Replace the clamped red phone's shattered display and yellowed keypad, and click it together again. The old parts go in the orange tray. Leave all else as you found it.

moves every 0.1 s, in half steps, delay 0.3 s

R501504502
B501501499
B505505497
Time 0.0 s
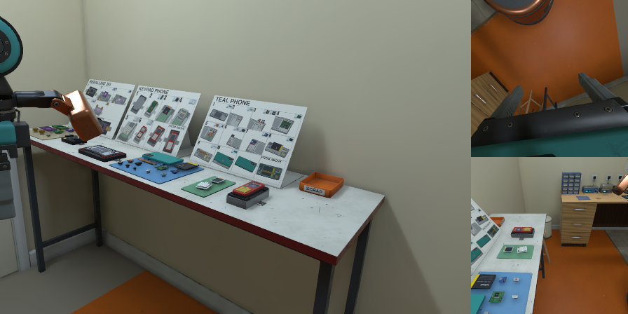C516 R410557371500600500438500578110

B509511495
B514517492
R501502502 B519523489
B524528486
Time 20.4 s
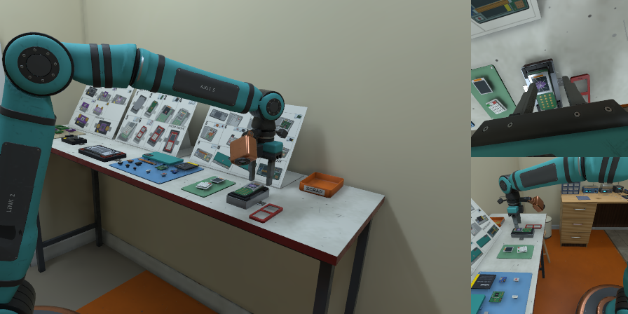C516 R520585486501600500580499440051

R500510500
hold
R499502498
R499502498500502500479
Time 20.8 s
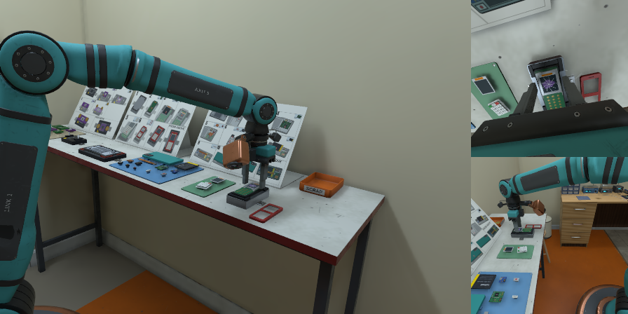C516 R517588487500600500580500440051

hold
hold
hold
hold
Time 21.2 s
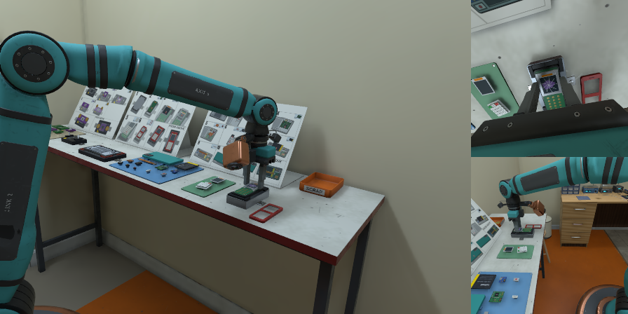C516 R517588487500600500580500440041

hold
R497498500
R497494500
R497488500
R500488497
R510482493
R525480486
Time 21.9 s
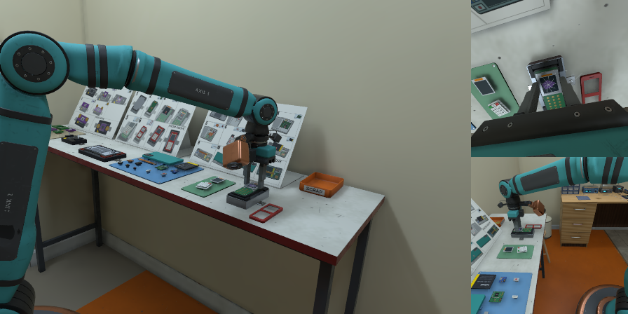C516 R517588487500600500580500440041

R549484476
R571494465
R579504459
R577514460
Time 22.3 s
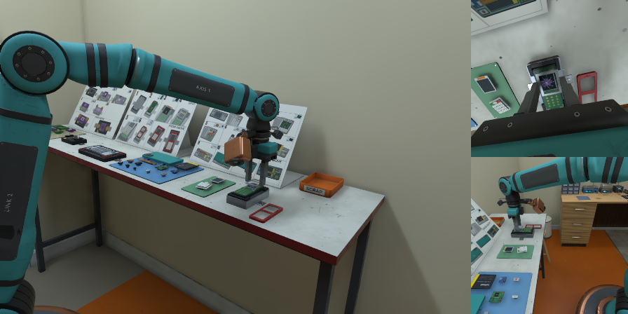C516 R519585486500600500580500440041

R559530468
R539546478
R517556490499498498500
R506554495
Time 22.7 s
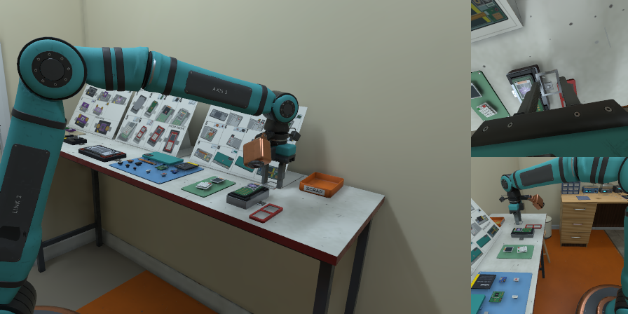C516 R532585480500600500580500440041

R500542497
R499526498
R497514500
R498508501
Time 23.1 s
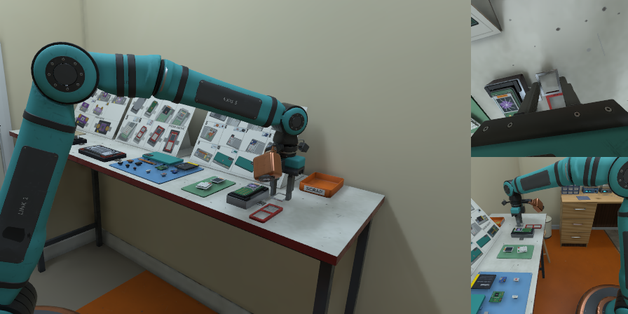C516 R537594477500600500580500441041

hold
hold
hold
R499500498500500500510
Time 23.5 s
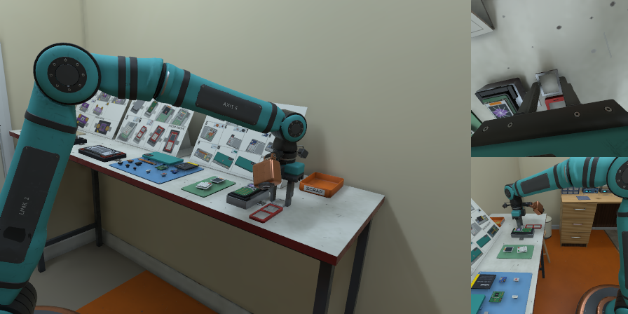C516 R537597477500600500580500441041

R499500498500500500509
hold
hold
hold
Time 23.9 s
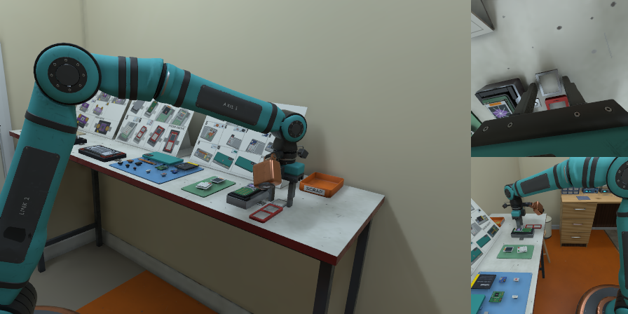C516 R537597477500600500580500441050

hold
R497494500
R497486500
R497468500
R497454500500500500495
R490446503
R477446510
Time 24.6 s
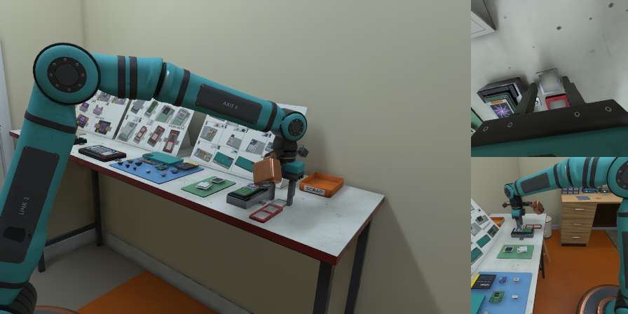C516 R537596477500600500580500441050

R454458522
R434472532
R419488538
R419500538
